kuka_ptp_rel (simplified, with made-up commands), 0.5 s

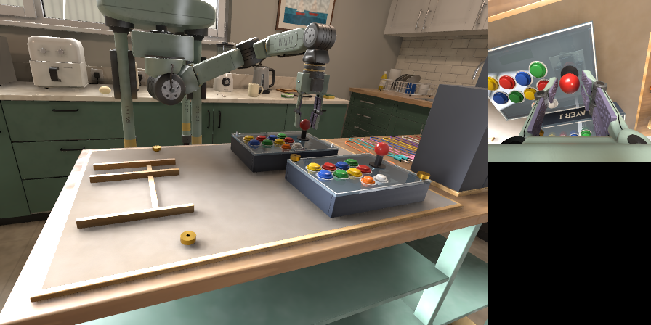R joints -102 112 81 95 67 96 -162, 543 390 124, 1 0 -100, 24 97 0, 42. Torso joints 608. Base. Camera 1231 -119 305, -85 38 -38, 38 92 8

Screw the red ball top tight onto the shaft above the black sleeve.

PTP_REL {A1 0.99, A2 -4.18, A3 -3.60, A4 -0.02, A5 3.82, A6 4.18, A7 42.92}
GRIP(27.6)
